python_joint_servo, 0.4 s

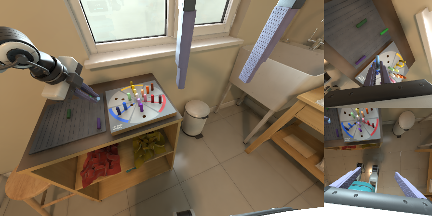R joints 148 35 -109 102 -41 98 -117, 343 -147 324, 0 0 -100, 0 -100 0, 128. L joints 96 52 -86 105 -100 75 -50, 559 208 134, 43 -14 -89, 86 -23 45, 14. Torso joints 259. Base. Camera 150 -12 451, 70 -10 -71, -15 -99 0
right.servo_j([2.586, 0.609, -1.895, 1.781, -0.724, 1.712, -2.048])
right.gripper.move(0.128)
left.servo_j([1.669, 0.908, -1.503, 1.838, -1.749, 1.309, -0.880])
left.gripper.move(0.014)
torso.move(0.259)
base.move(0.000, 0.000, 0.000)

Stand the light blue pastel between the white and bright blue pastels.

right.servo_j([2.586, 0.608, -1.895, 1.781, -0.723, 1.712, -2.047])
left.servo_j([1.508, 0.771, -1.432, 1.696, -1.715, 1.004, -0.151])
left.gripper.move(0.010)
